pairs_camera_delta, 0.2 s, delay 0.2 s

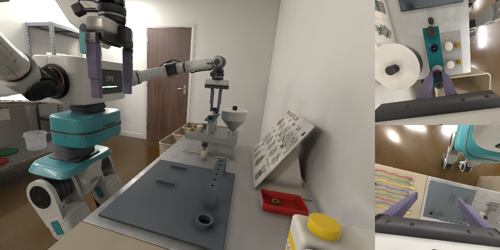R -197 -91 521, -6 97 24, 22 -22 95, 128. L 156 -89 1110, -6 97 24, -95 -13 27, 26. Base. Camera 394, 6 -97 -24

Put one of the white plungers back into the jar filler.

R: position x=+0 y=+0 z=+0 | L: position x=+1 y=+1 z=+0 rotation rx=-0.1 ry=+0.0 rz=+0.0 grip=+17 | base forward=+0 left=+0 turn_left=+0.0
